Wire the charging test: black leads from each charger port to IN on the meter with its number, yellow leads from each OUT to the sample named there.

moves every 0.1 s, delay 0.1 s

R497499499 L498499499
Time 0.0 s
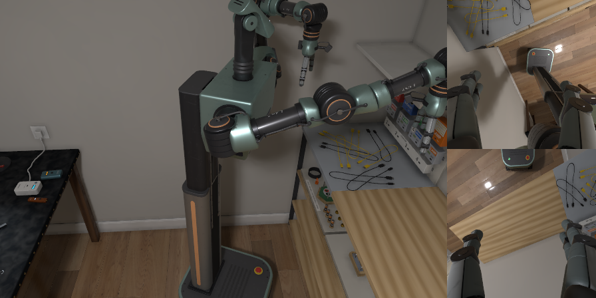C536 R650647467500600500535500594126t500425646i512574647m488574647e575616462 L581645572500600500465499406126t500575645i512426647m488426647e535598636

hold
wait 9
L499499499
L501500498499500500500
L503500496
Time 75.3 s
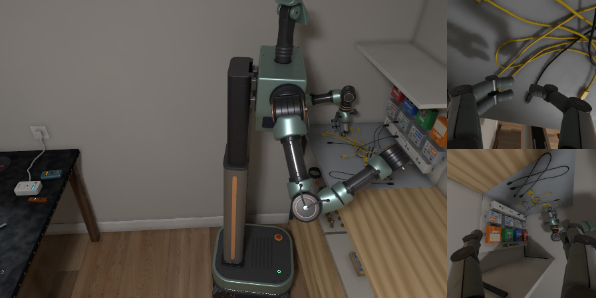C536 R656700508538558572411500546126t500425646i512574647m488574647e566705450 L656760638499600500513500401021t500520629i512482630m488481631e581719653

L515499513500541502500
L514499511501541502500
L514499511501542501500
L513499510501542501500
L513499511502541501500
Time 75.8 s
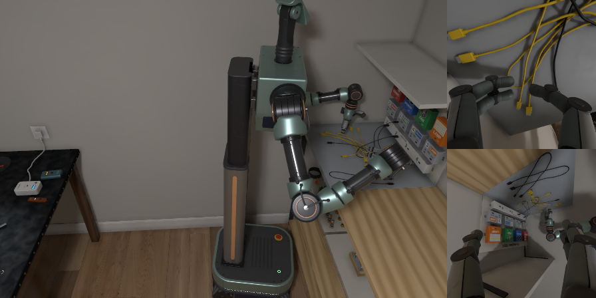C536 R656700508538558572411500546126t500425646i512574647m488574647e566705450 L665760645496600503438500422021t500520629i512482630m488481631e589717653

L513498510502541501500
L513499510502541501500
L513499511502542501500
L514499512502542500500
L514499512502541500500
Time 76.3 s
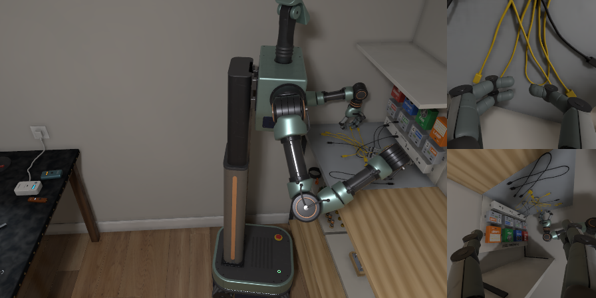C536 R656700508538558572411500546126t500425646i512574647m488574647e566705450 L671760650498600507403500477021t500520629i512482630m488481631e595716652

L515500512502541500500
L514500512502536500500
L513502512501529499500
L510505509501520499500
L506507506501512500500
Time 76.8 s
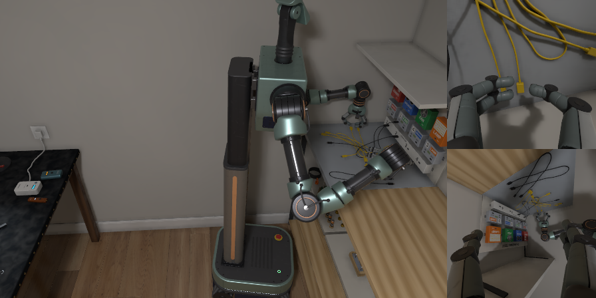C536 R656700508538558572411500546126t500425646i512574647m488574647e566705450 L679761656504599509408500538021t500520629i512482630m488481631e598714654

L502505502
hold
L499499500
hold
hold
hold
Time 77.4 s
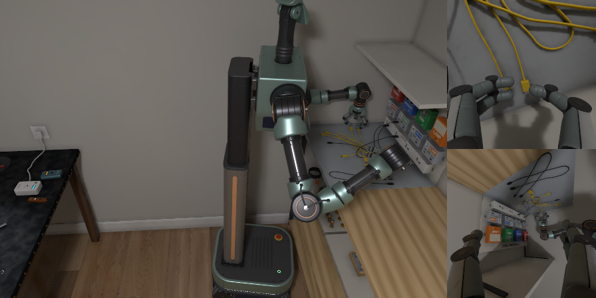C536 R656700508538558572411500546126t500425646i512574647m488574647e566705450 L680763657504599510410500545021t500520629i512482630m488481631e599714653

hold
L499497503500496500500
L499495505500491500500
L499495508499485499500
L498498509499483499500
L498501508500485500500
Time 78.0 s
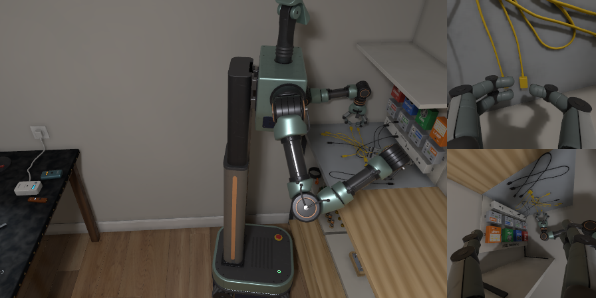C536 R656700508538558572411500546126t500425646i512574647m488574647e566705450 L680762660503599510404500528021t500520629i512482630m488481631e599712655

L499503504500490500500
L499502502
L499501500500499500500
hold
L499499500
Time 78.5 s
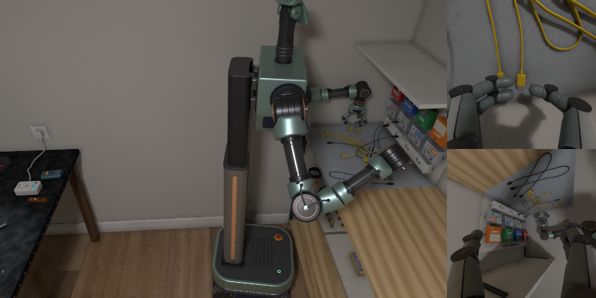C536 R656700508538558572411500546126t500425646i512574647m488574647e566705450 L680763661502599510402500519021t500520629i512482630m488481631e600712655

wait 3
L499506500
L499514500
L499518499
L499516500
L499512500
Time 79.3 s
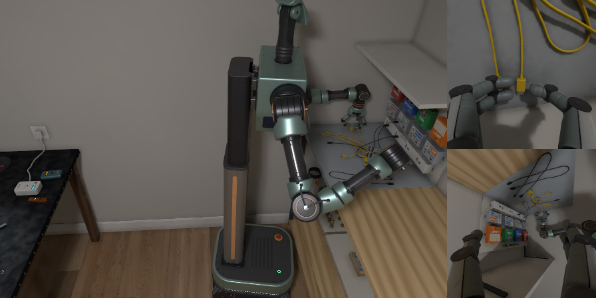C536 R656700508538558572411500546126t500425646i512574647m488574647e566705450 L680769661502599510402500519021t500520629i512482630m488481631e599713653

L499508500
L499504500
hold
Li500499501
hold
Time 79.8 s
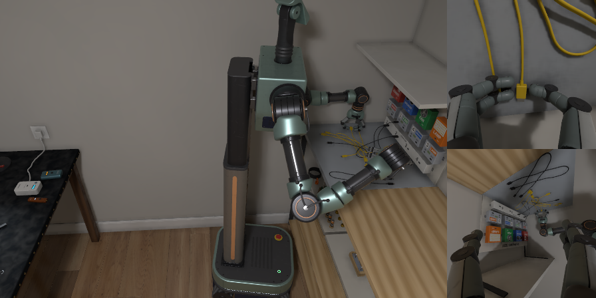C536 R656700508538558572411500546126t500425646i512574647m488574647e566705450 L680772661503599510402501519021t500520629i512482630m488481630e599713653

hold
L498503500m500500501
Lt500496500i500503501m500503501
L498504500t500495500i500504501m500504501
Lm500505500
Lt500496500i500504501m500505500
Lt500502500i500504501m500500501
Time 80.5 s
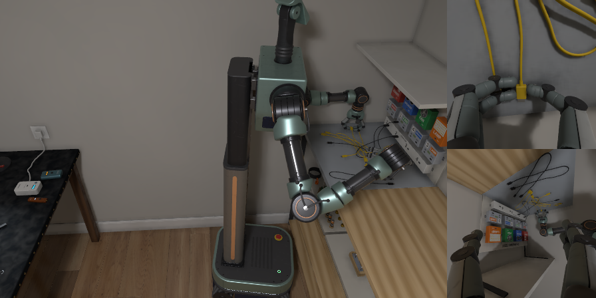C536 R656700508538558573411500546126t500425646i512574647m488574647e566705450 L680772661503599510402501519012t500515629i512487630m488486630e599713653

Li500504501m500499500
Li500504501
Li500504501
Li500504501
Lt500499500i500499501
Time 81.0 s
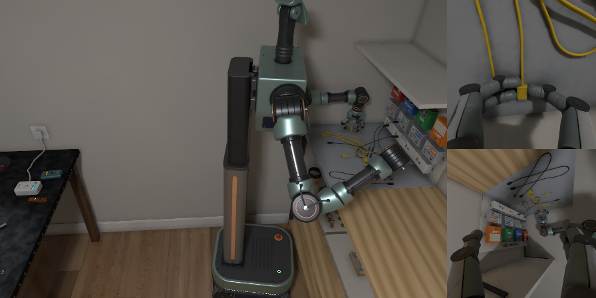C536 R656700508538558573411500546126t500425646i512574647m488574647e566705450 L681772661503599510402501519011t500517629i512492629m488486630e599713653

Lt500492497i500504498m500506498
Lt500484491i500509494m500512494
Lt500480487i500514491m500516491
Li500515491
Lm500516491
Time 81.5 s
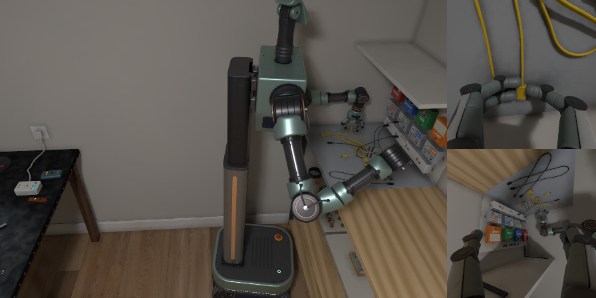C536 R656700508538558572411500546126t500425646i512574647m488574647e566705450 L680772661503599510402501519007t500514629i512492629m488487629e599714653

Lt500481487
hold
Lm500517491
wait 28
L498493497
L499482492500501501500
L504468488500507500500
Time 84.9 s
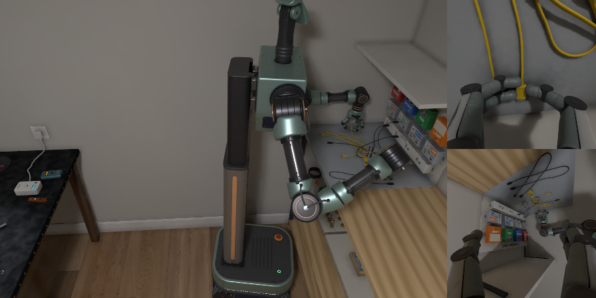C536 R656700508538558572411500546126t500425646i512574647m488574647e566705450 L680769659502599510402500519007t500514629i512492630m488486630e599714653

L509459486501514500500t500481486i500516490
L516459488501524500500
L521466492502532500500
L524472496502537499500
L525476498502538499500
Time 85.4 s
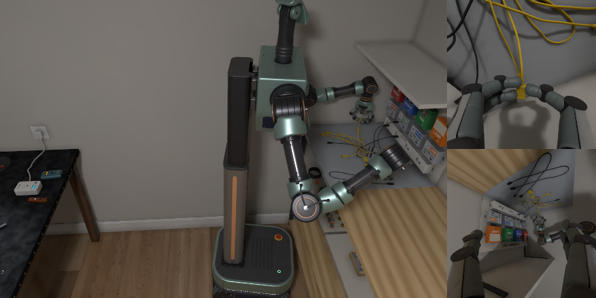C536 R656700508538558572411500546126t500425646i512574647m488574647e566705450 L690751654508599510420500560007t500514629i512492630m488487630e607710650

L525478499501538499500
L526478500501537499500
L530479500501538498500
L534483500501536498500
L536492500501529498500
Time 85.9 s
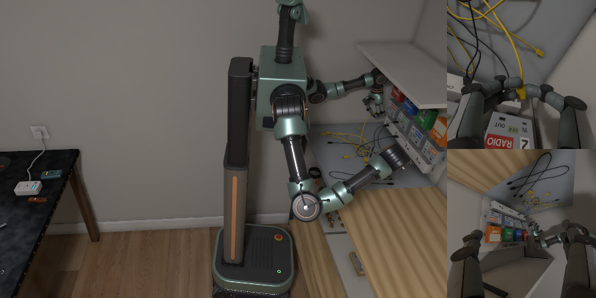C536 R656700508538558572411500546126t500425646i512574647m488574647e566705450 L705741654515599504474500597007t500514629i512492630m488487630e619702648

L534502501501520498500
L526507501500511499500
L516508501
L507504501
L501501501
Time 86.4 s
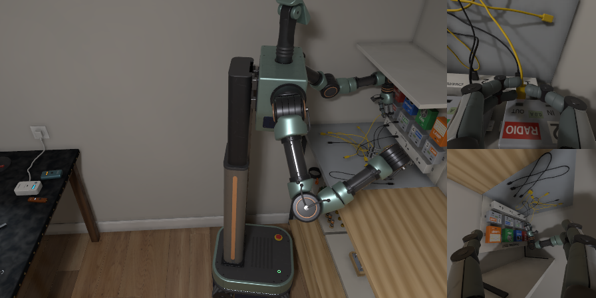C536 R656700508538558572411500546126t500425646i512574647m488574647e566705450 L717744654517599501493500600007t500514629i512492630m488487630e629693644

hold
hold
hold
hold
hold
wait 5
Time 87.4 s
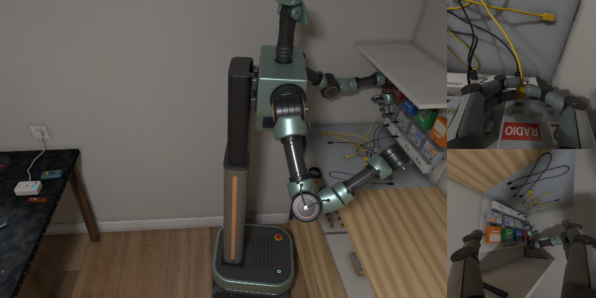C536 R656700508538558572411500546126t500425646i512574647m488574647e566705450 L717744654517599501493500600007t500514629i512492630m488487630e629693644

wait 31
L501499499500501500500
L503499498
L504499498
L504499500
L504499501
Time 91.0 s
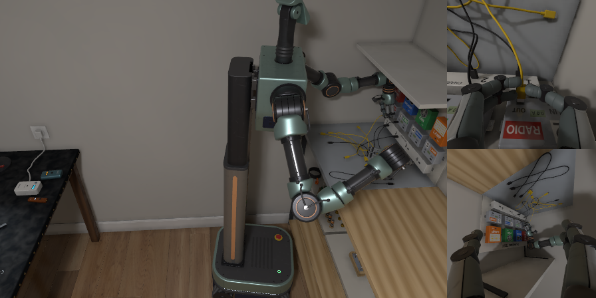C536 R656700508538558572411500546126t500425646i512574647m488574647e566705450 L719744654517599501494500600007t500514629i512492630m488487630e630691643

L505499500
L505499500
L506498500
hold
hold
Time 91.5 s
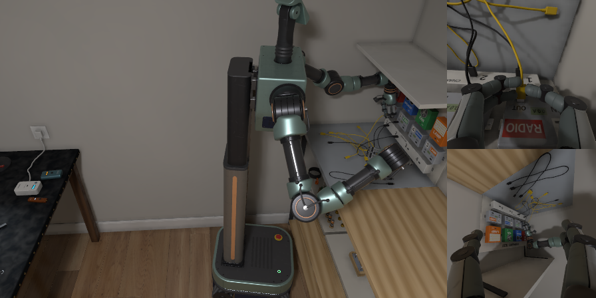C536 R656700508538558573411500546126t500425646i512574647m488574647e566705450 L721744654516599501494500600007t500514629i512492630m488487630e633688642

hold
L505498501
L506498501
L507498501
L508498501
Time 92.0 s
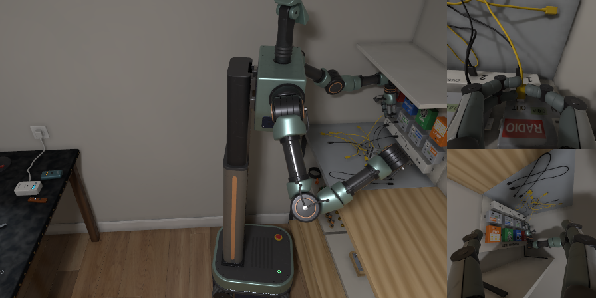C536 R656700508538558573411500546126t500425646i512574647m488574647e566705450 L721744654516599501494500600007t500514629i512492630m488487630e633687641

hold
hold
hold
L508498501
L509498501
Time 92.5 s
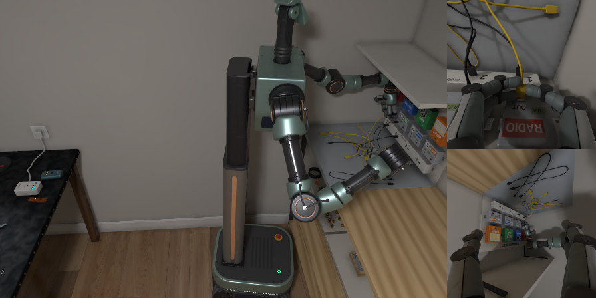C536 R655700508538557572411500546126t500425646i512574647m488574647e567705450 L721744654516599501494500600007t500514629i512492630m488487630e634686641

hold
hold
hold
L509497501497500499500
L509497501495500498500
L509497501502500499500
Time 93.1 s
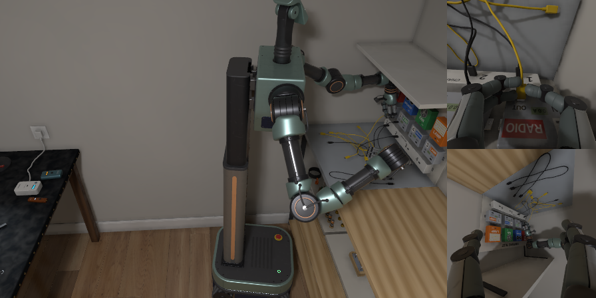C536 R655700508538557573411500546126t500425646i512574647m488574647e567705450 L721744654516599498494503600007t500514629i512492631m488487630e634685642

L509498500509500499500
L509497500506500499500
L509497501498500499500
hold
hold
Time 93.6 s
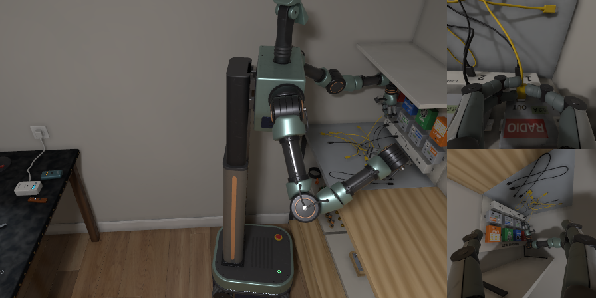C536 R655700507538557573411500546126t500425646i512574647m488574647e567705450 L721744654516599502494499600007t500514629i512492631m488487630e635685641

L508497501500500498500
hold
hold
L510497501
L511497501
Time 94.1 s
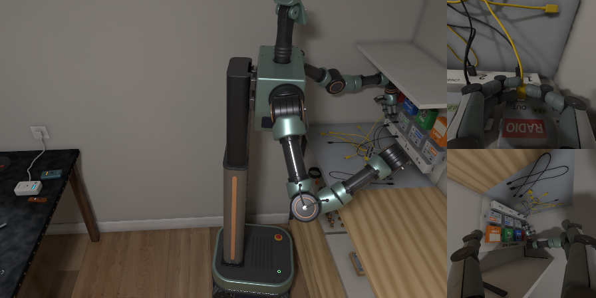C536 R655700508538557572411500546126t500425646i512574647m488574647e567705450 L721744654516599501494500600007t500514629i512492631m488487630e634686641

L512497501
hold
L513497501
hold
hold
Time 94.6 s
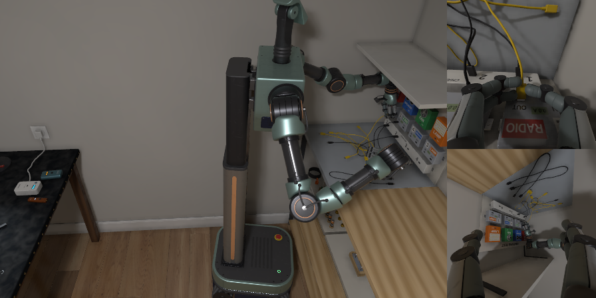C536 R655699508538557573411501546126t500425646i512574647m488574647e567705450 L722744654516599501494500600007t500514629i512492631m488487630e635684641

hold
hold
L513497501
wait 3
L515497501
hold
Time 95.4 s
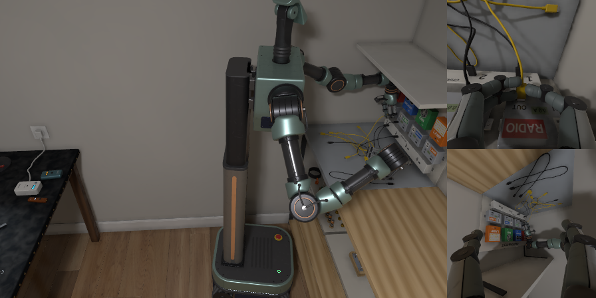C536 R655699508538557573411501546126t500425646i512574647m488574647e567705450 L722744654516599501494500600007t500514629i512492631m488487630e636684640

L516496501
L517497501
hold
L517496501
hold
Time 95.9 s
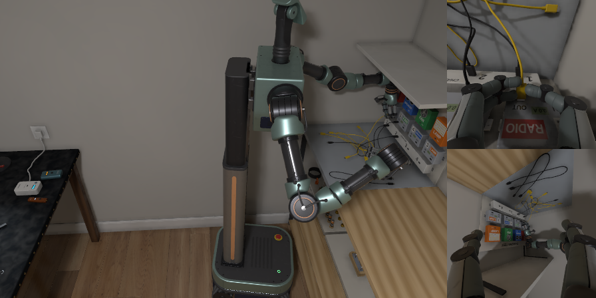C536 R654699507538557573411501546126t500425646i512574647m488574647e567705450 L722744654515599501494500600007t500514629i512492631m488487630e636682640

hold
L518496502
L519496502
hold
hold
hold
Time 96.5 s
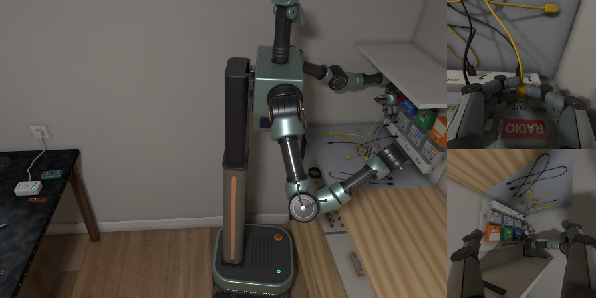C536 R654699507538557573411501546126t500425646i512574647m488574647e567705451 L722744654515599501494500600007t500514629i512492631m488487630e637681640

L519496502496500498500
L519496502495500498500
L519496501502499498500
L519496501509499498500
L519496501506500497500
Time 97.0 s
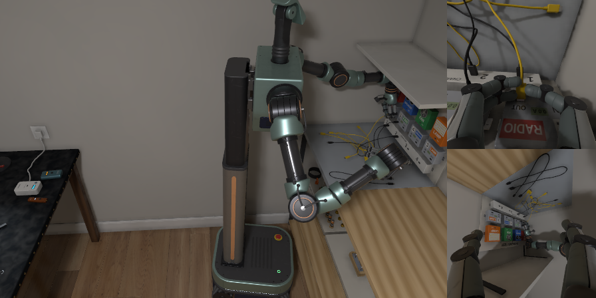C536 R654699507538557573411501546126t500425646i512574647m488574647e567706451 L722745654515599501494500600007t500514629i512492631m488487630e638680639

L519496501498500497500
hold
hold
hold
hold
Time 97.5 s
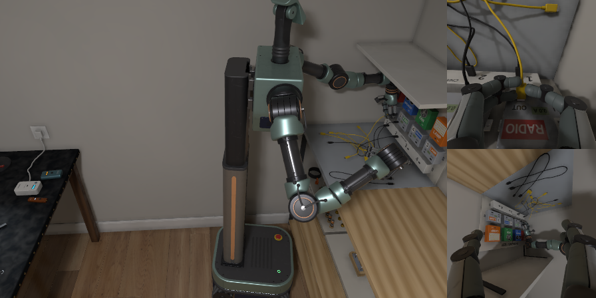C536 R654699507538557573411501546126t500425646i512574647m488574647e567706451 L722745654515599501494499600007t500514629i512492631m488486630e638680640

L516495501
L514494501
L512494501
L510494501
L508493500
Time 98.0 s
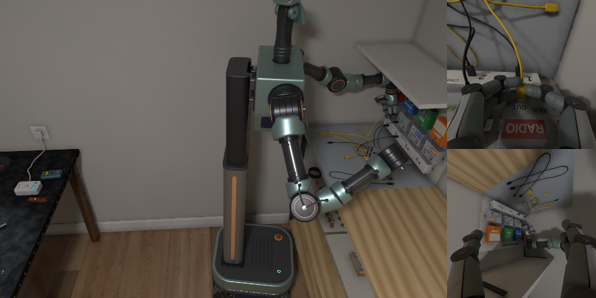C536 R655699508538557572411501546126t500425646i512574647m488574647e567705450 L722744654516599501494499600007t500514629i512492631m488487630e635685641

L506493500
hold
L506495500
hold
hold
L507496500
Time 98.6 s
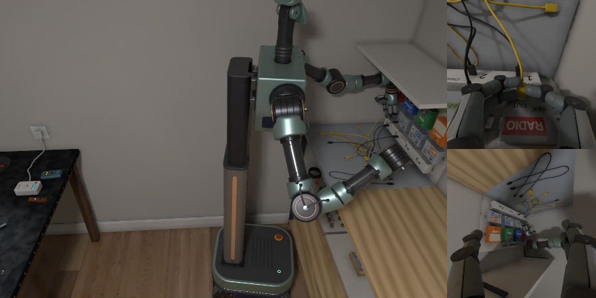C536 R656700508538558572411500546126t500425646i512574647m488574647e567705450 L722744654516599501494500600007t500514629i512492630m488487630e634686641

L508496501t500480486i500517489m500518490
L509495501
L510495501
L509496501
hold
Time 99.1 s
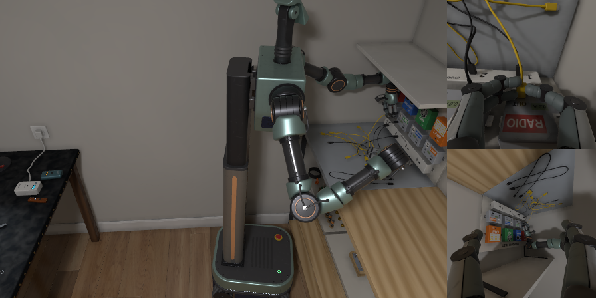C536 R656700508538558572411500546126t500425646i512574647m488574647e567705450 L722743654515599501494500600007t500514630i512492631m488487631e635684641

hold
L504497501
L501497500
Lt500485490i500511493m500513493
Lt500497496i500498498m500502497
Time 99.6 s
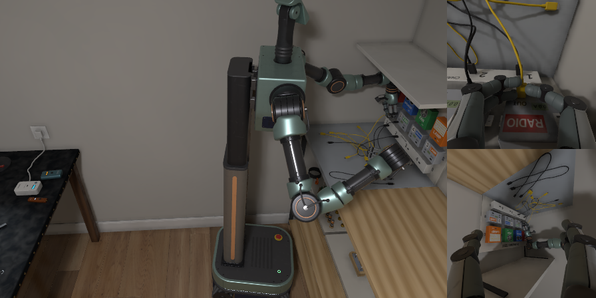C536 R656700508538558572411500546126t500425646i512574647m488574647e567705450 L722743654516599501494500600007t500514630i512492631m488487631e634686641

Lt500505500i500490500m500495500
Lt500507500i500488500m500494499
Lt500508502i500488501m500494500
Lt500504501i500490502m500497500
Lt500501500i500497501
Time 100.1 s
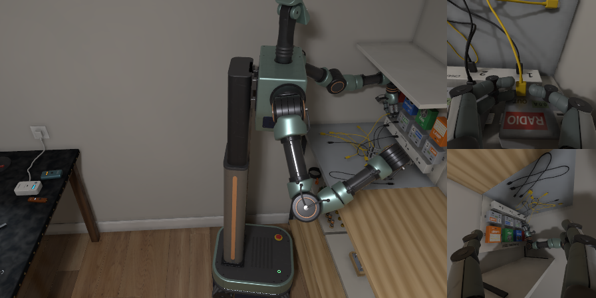C536 R656700508538558572411500546126t500425646i512574647m488574647e566705450 L723743654517599501494500600023t500521630i512480630m488481630e634686641

L496497500i500501500
L488492500t500499500
L478488500500501500500t500499500i500502500
L464486499500508502500
L454488498501518504500
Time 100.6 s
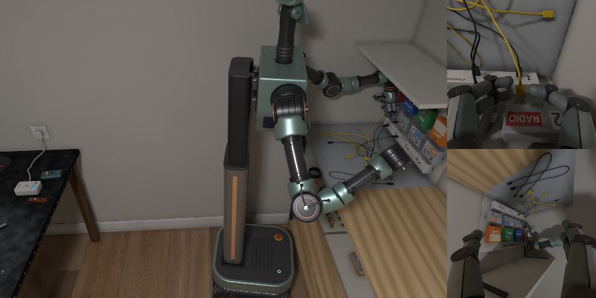C536 R656700508538558572411500546126t500425646i512574647m488574647e566705450 L715739653517599501498499600022t500520630i512481631m488481630e627694645

L450496498503529506500
L453504498505534507500
L457509498505533507500
L464510499504527506500
L472509499503520504500
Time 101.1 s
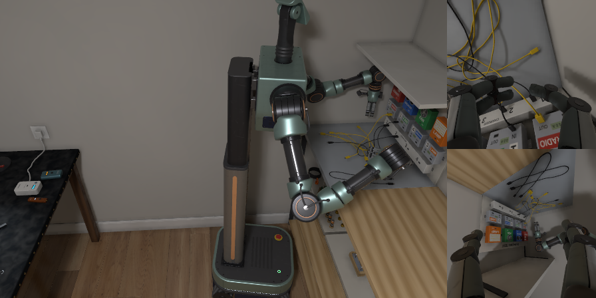C536 R656700508538558572411500546126t500425646i512574647m488574647e566705450 L693741652507600502548495587022t500520630i512481631m488481630e612706652

L479506499502513502500
L488502500501506501500
L494500500
hold
hold
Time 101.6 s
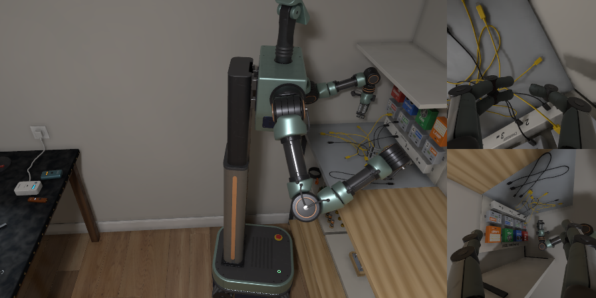C536 R656700508538558572411500546126t500425646i512574647m488574647e566705450 L687742652506600503559494581022t500520630i512481631m488481630e608708654

B500499499
B500493490
B500482474
B500470456
B500460443
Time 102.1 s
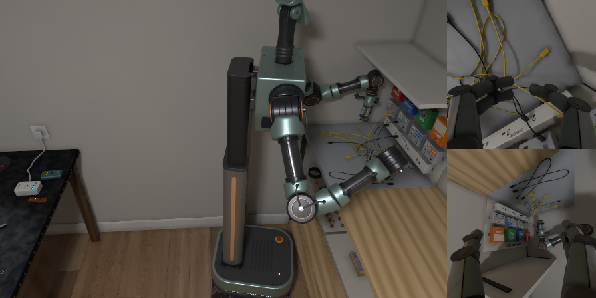C536 R652699496543558569415501552126t500425646i512574647m488574647e558705442 L692743638506600502564495577022t500520630i512481631m488481630e613708643

B500455435
B500454434
B499459440
B499468454
B500480470
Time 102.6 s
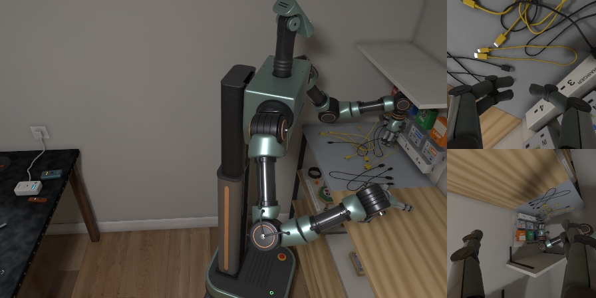C536 R630700450557557559428500569126t500425646i512574647m488574647e527705420 L699742580506600502579494561022t500520630i512481631m488481630e624708605

B500493488
hold
hold
hold
hold
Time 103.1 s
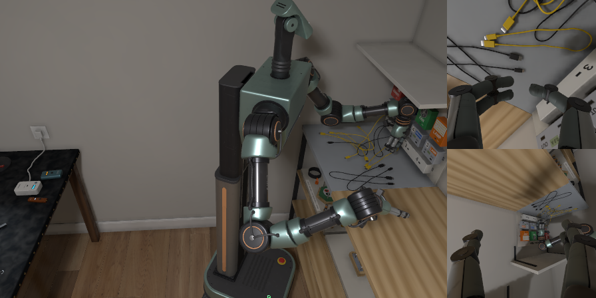C536 R628700449558558558429500570126t500425646i512574647m488574647e525705420 L701743577506600501580495560022t500520630i512481631m488481630e625708602

hold
hold
hold
hold
L493505508499504500500
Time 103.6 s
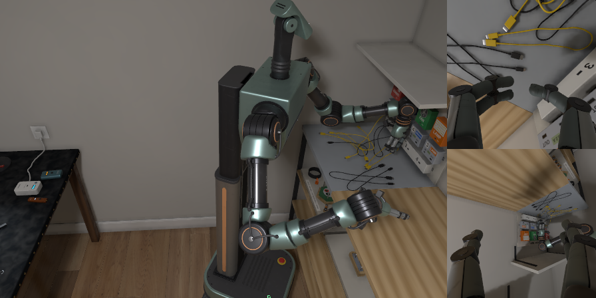C536 R628700448558558558429500570126t500425646i512574647m488574647e524705419 L700743576506600501580494559022t500520630i512481631m488481630e625708601

L485510514499510500500
L478516522498518500500
L474519526496526500500
L470523531495532501500
L469525532495534502500
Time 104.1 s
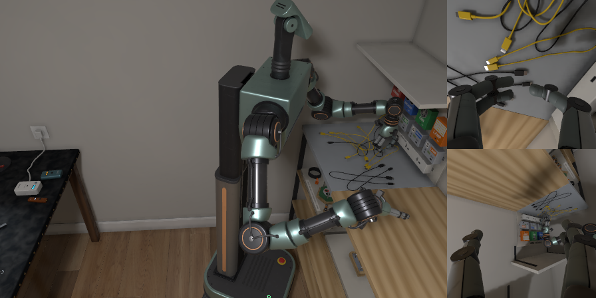C536 R627700448558558558429500570126t500425646i512574647m488574647e524705419 L689751587505600495596497528022t500520630i512481631m488481630e614707621

L474524527496529502500
L479522521497521502500
L486520513499513501500
L493516506
L497509502500502500500
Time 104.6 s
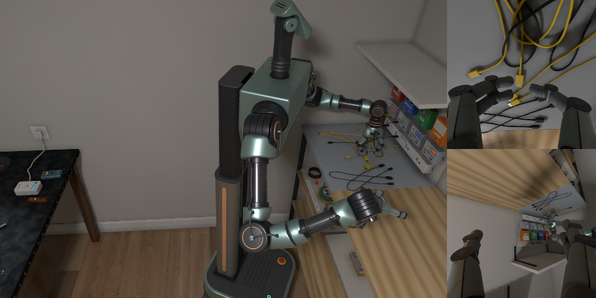C536 R628700448558558558429500570126t500425646i512574647m488574647e525705419 L680763596500599490600499495022t500520630i512481631m488481630e606703633

hold
hold
hold
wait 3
L499506498502500500500
L498513496503501500500
